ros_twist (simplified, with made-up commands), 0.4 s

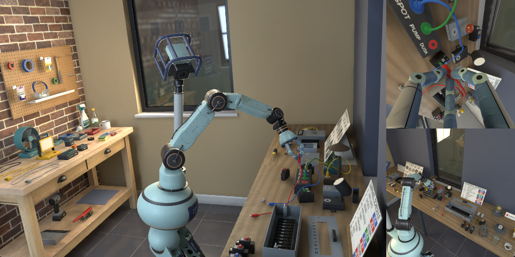R 607 206 210, 49 -31 -81, 53 -64 56, 8, tips 0 -17 147, 9 4 143, -9 4 143. Base. Camera 749 -1683 908, -34 90 -26, 94 33 -10

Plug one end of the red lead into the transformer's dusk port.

twist: {linear: {x: 0.063, y: 0.038, z: -0.162}, angular: {x: -0.45, y: 0.00, z: 0.36}}
gripper: {position: 0.000}
thumb: {thumb_x: 0.000, thumb_y: 0.000, thumb_z: 0.000}
index: {index_x: 0.000, index_y: 0.000, index_z: 0.000}
middle: {middle_x: 0.000, middle_y: 0.000, middle_z: 0.000}
cmd_vel: {linear: {x: 0.000, y: 0.000}, angular: {z: 0.000}}
